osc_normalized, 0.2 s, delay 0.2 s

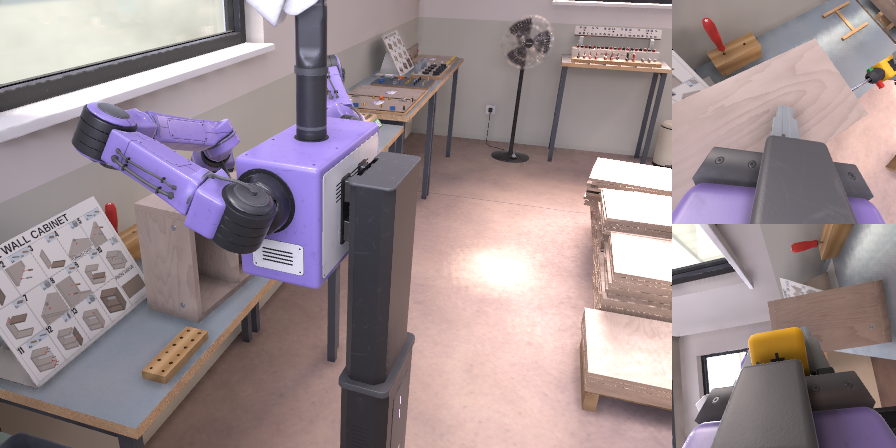R 390 -448 1057, 56 83 -1, 0 -1 -100, 46. L 416 -163 1118, 51 -46 -73, -67 -74 0, 0. Base. Camera -427 1046 1663, 34 -84 -42, -93 -38 1

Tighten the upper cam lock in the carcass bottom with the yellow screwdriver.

[0.002, 0.005, 0.002, 0.000, 0.000, 0.000, 0.23, 0.000, 0.000, 0.000, 0.000, 0.000, 0.000, 1.00, 0.000, 0.000, 0.000]
